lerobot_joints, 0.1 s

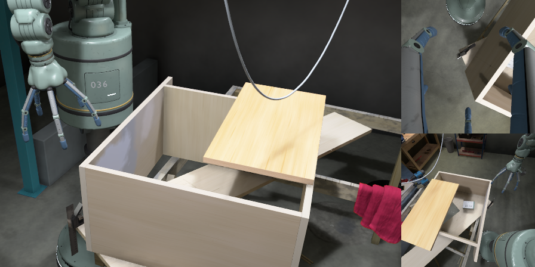R joints -2 17 23 13 -22 27 -56, 480 -198 1146, -8 16 -98, 89 46 1, 182, tips 0 -101 191, 96 -31 191, 59 81 192, -59 81 191, -96 -31 191. Torso joints 371. Camera 1615 -342 1753, -78 39 -49, 42 91 5
{"j1.pos": -1.5, "j2.pos": 16.8, "j3.pos": 22.9, "j4.pos": 12.7, "j5.pos": -22.2, "j6.pos": 26.6, "j7.pos": -56.2, "grip.pos": 100, "thumb_x.pos": 0.0, "thumb_y.pos": -100.9, "thumb_z.pos": 190.8, "index_x.pos": 96.0, "index_y.pos": -31.2, "index_z.pos": 190.9, "middle_x.pos": 58.7, "middle_y.pos": 80.8, "middle_z.pos": 191.6, "ring_x.pos": -58.6, "ring_y.pos": 80.7, "ring_z.pos": 191.5, "little_x.pos": -95.7, "little_y.pos": -31.1, "little_z.pos": 191.1, "t1.pos": 371.4}

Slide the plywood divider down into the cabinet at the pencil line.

{"j1.pos": -2.4, "j2.pos": 17.1, "j3.pos": 22.6, "j4.pos": 12.2, "j5.pos": -21.2, "j6.pos": 27.5, "j7.pos": -54.9, "grip.pos": 98, "thumb_x.pos": 0.0, "thumb_y.pos": -90.8, "thumb_z.pos": 191.8, "index_x.pos": 90.0, "index_y.pos": -29.2, "index_z.pos": 191.9, "middle_x.pos": 56.2, "middle_y.pos": 77.3, "middle_z.pos": 191.6, "ring_x.pos": -55.6, "ring_y.pos": 76.7, "ring_z.pos": 191.5, "little_x.pos": -90.3, "little_y.pos": -29.1, "little_z.pos": 192.1, "t1.pos": 371.4}
